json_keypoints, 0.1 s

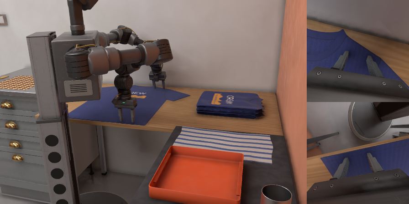R 247 40 16, 2 5 -100, -91 42 0, 55. L 499 590 19, 14 31 -94, 91 -42 0, 55. Base. Camera 221 -1460 628, 11 94 -33, 99 -12 -4
{"right": {"points": [244.3, 33.7, 135.8, 281.3, 23.9, 16.0, 213.0, 55.5, 15.9]}, "left": {"points": [482.2, 552.8, 131.6, 533.5, 574.8, 18.9, 465.2, 606.0, 18.9]}, "base": [0.0, 0.0, 0.000]}

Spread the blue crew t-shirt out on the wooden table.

{"right": {"points": [243.8, 33.2, 132.6, 280.7, 23.4, 12.8, 212.5, 55.0, 12.8]}, "left": {"points": [480.9, 553.0, 128.3, 532.2, 574.9, 15.6, 463.9, 606.2, 15.6]}, "base": [0.1, 0.0, -0.001]}
